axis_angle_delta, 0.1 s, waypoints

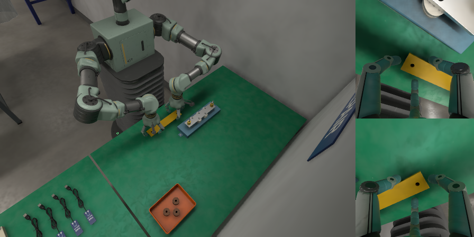R 410 -151 834, 0 0 -100, -87 -50 0, 67, tips 0 -42 146, 35 20 147, -36 21 147. L 409 36 835, 0 0 -100, 86 -50 0, 67, tips 0 42 146, 36 -21 147, -36 -21 147. Base. Camera 917 -490 1787, -40 43 -81, 69 73 4

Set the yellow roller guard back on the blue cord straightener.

right position: 0.0 -0.1 -1.0; rotation: -0.60 -0.17 -0.78 0.7; gripper: 5.1; thumb: 0.0 1.1 0.0; index: -1.0 -0.6 0.0; middle: 1.0 -0.6 0.0
left position: -0.1 0.0 -1.1; rotation: 0.12 -0.59 0.80 0.4; gripper: 5.1; thumb: 0.0 -1.1 0.0; index: -1.0 0.6 0.0; middle: 1.0 0.6 0.0
base: 0.0 0.0 0.0
